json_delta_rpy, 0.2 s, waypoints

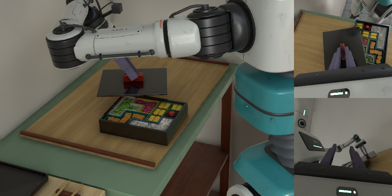R 263 -117 257, 22 89 39, 77 9 -63, 51. L 443 263 111, -22 -46 -86, -90 44 -1, 15. Base. Camera -769 734 748, 81 -34 -49, -42 -91 -5

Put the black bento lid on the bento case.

{"right": {"position": {"x": -0.2, "y": 0.0, "z": -0.1}}, "left": {"position": {"x": -54.8, "y": 14.8, "z": -2.1}, "rotation": {"roll": 0.1, "pitch": 0.6, "yaw": -16.9}, "grip": 0.01}, "base": {"forward": 0.0, "left": 0.1, "turn_left": 0.0}}
